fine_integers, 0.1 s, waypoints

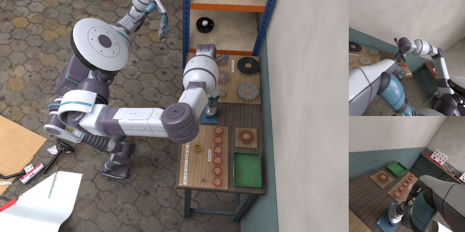R 634 31 947, 1 1 -100, 24 -97 -1, 6, tips 25 39 133, 26 77 136, 9 56 79. L 296 268 1151, -40 -86 -32, -92 35 20, 119, tips 21 14 152, 30 -130 154, 6 -130 154. Base. Camera 604 -826 2341, -9 47 -88, 99 14 -2
63391,3101,94701,-31076,-3750,-145,645,2473,3943,13263,2621,7663,13613,851,5592,7863,29552,26780,115114,12095,-15208,6268,11900,2137,1358,15191,2994,-12966,15358,581,-13017,15447,0,0,0

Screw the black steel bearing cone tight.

63397,3338,94634,-31075,-3943,-23,0,2650,4551,13045,2765,6652,13188,853,5595,7853,29639,26918,115115,12081,-15193,6287,11900,2134,1350,15194,2995,-12957,15361,581,-13008,15449,6,16,0
